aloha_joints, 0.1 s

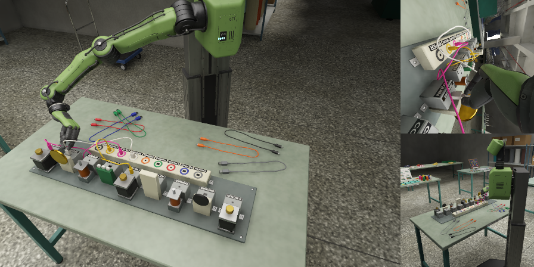R joints -36 72 30 70 10, 249 -724 118, 59 -38 -71, 60 80 6, 1, tips 15 35 125, 16 58 126, 7 43 74, -10 40 66. Torso joints 755. Base. Camera 1090 -435 796, -72 23 -66, 32 95 -1
[-0.625, 1.256, 0.527, 1.228, 0.169, 0.01, 0.015, 0.035, 0.125, 0.016, 0.058, 0.126, 0.007, 0.043, 0.074, -0.010, 0.040, 0.066, 0.755, 0.000, 0.000, 0.000]

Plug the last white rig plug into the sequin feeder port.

[-0.625, 1.253, 0.527, 1.227, 0.167, 0.00, 0.015, 0.042, 0.123, 0.017, 0.050, 0.124, 0.006, 0.043, 0.074, -0.010, 0.040, 0.064, 0.755, 0.000, 0.000, 0.000]
